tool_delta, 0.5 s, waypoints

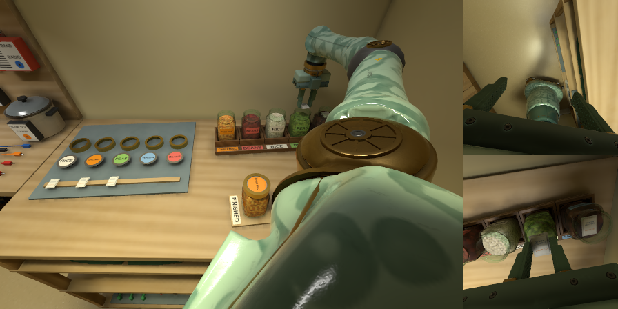R 276 404 683, 1 100 -1, 100 -1 8, 29. L -527 394 57, 3 100 -2, 51 0 86, 110. Base. Head -59 45. Camera 580, 0 70 71, 100 0 0

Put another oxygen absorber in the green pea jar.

R498499531501500503498 L500500500
